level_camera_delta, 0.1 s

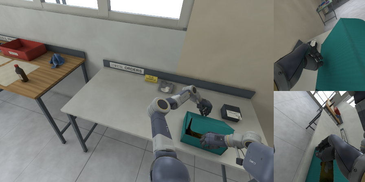R 425 764 394, -4 98 18, -91 -10 40, 3, tips 15 38 124, 21 56 126, 4 56 126, -12 57 122, -28 58 109. L 495 746 623, 17 98 -9, -98 17 -3, 3, tips 15 -38 124, 21 -56 126, 4 -56 125, -13 -56 122, -27 -59 109. Base. Camera 923, 2 66 75, 100 -4 0

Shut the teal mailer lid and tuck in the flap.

R500488500498500502500t500500500i500500500m500500500r500501500l500500500 L502501509500500500501t500500500i500500500m500500499r500500500l500500500 B500500500
